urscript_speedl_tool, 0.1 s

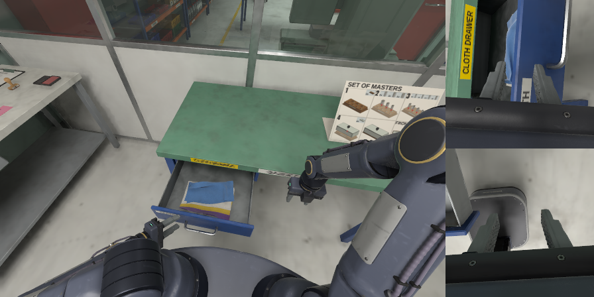R 283 668 305, 0 100 1, 98 0 -18, 54. L -189 767 254, 63 44 64, -10 86 -50, 36. Base. Head 10 50. Camera 1586, 0 77 64, 100 0 0

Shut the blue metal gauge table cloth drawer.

speedl(in_tool([0.000, 0.000, 0.000, 0.00, 0.00, 0.00]), a=5) # right
rq_move(129) # right
speedl(in_tool([0.083, 0.097, 0.035, 0.23, 0.21, 0.18]), a=5) # left
rq_move(172) # left
set_base([0.000, 0.000, 0.00])
set_head([0.00, 0.00])
